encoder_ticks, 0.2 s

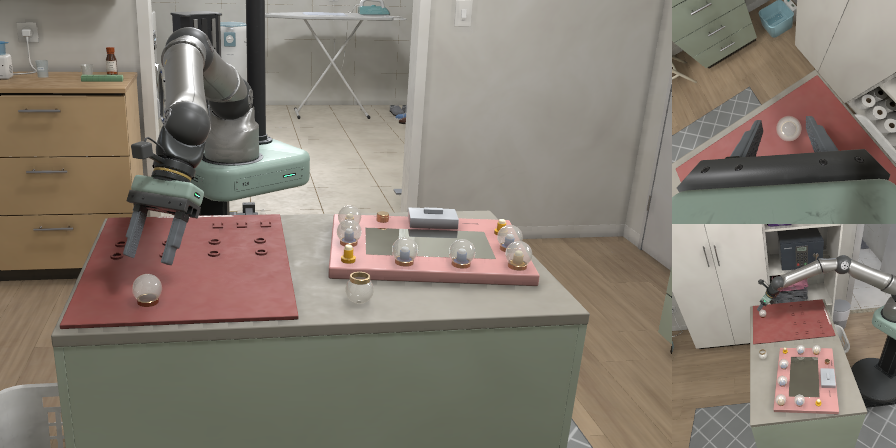R joints 47 60 25 51 -49 46 -132, 656 -530 96, 28 -49 -82, -88 -48 0, 62. Torso joints 501. Base. Camera 1679 -988 563, -72 60 -35, 63 78 3
2588,2731,2336,2626,1495,2575,543,62,501,0,0,2048

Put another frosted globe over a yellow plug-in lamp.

2588,2741,2327,2624,1488,2563,550,62,501,0,0,2048
